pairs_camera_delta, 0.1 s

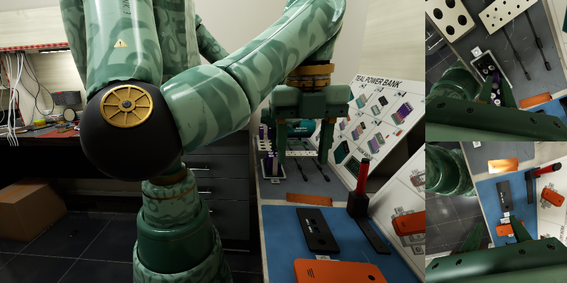R 155 25 388, 6 94 33, 99 -1 -16, 57. L 206 19 697, 4 94 34, 60 25 -76, 17. Base. Camera 338, -6 -94 -33

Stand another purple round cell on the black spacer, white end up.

R: position x=+0 y=+0 z=+0 rotation rx=+0.0 ry=+0.0 rz=-0.1 | L: position x=+0 y=+4 z=+1 rotation rx=-0.1 ry=+0.0 rz=+0.0 grip=-10 | base forward=+0 left=+0 turn_left=+0.0
